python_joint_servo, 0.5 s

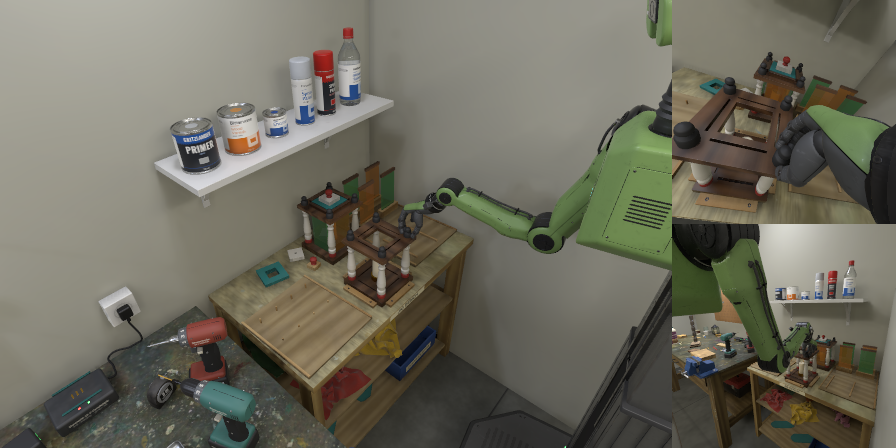R joints 16 3 89 -66 28, 594 -176 223, 9 22 -97, 92 -39 -1, 22, tips 10 28 123, 25 65 125, 7 66 125, -10 43 56. Torso joints 899. Base. Camera 141 854 1067, 48 -66 -58, -83 -56 -5
arm.servo_j([0.285, 0.060, 1.547, -1.156, 0.484])
arm.gripper.move(0.022)
arm.move_thumb(0.010, 0.028, 0.123)
arm.move_index(0.025, 0.065, 0.125)
arm.move_middle(0.007, 0.066, 0.125)
arm.move_ring(-0.010, 0.043, 0.056)
torso.move(0.899)
base.move(0.000, 0.000, 0.000)

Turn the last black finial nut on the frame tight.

arm.servo_j([0.285, 0.061, 1.546, -1.156, 0.485])
arm.gripper.move(0.040)
arm.move_thumb(0.015, 0.021, 0.125)
arm.move_index(0.025, 0.073, 0.125)
arm.move_middle(0.006, 0.078, 0.125)
arm.move_ring(-0.010, 0.041, 0.064)
